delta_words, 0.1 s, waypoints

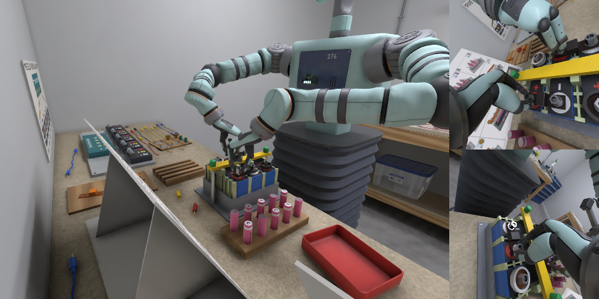R 26 253 667, 0 100 0, 98 0 -18, 4, tips 13 28 104, 13 52 105, 6 37 55. L 46 254 552, 1 100 -1, 98 -1 -18, 4, tips 12 -29 104, 13 -54 106, 6 -37 55. Base. Camera 378, 1 34 94, 100 -2 0

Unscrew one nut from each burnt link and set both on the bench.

R left 1 down 1 away 1 cw 15 open 1t500499499i500502500m500500500 L left 1 up 2 cw 15 open 2t500502500i500499500m500500500 B500500500
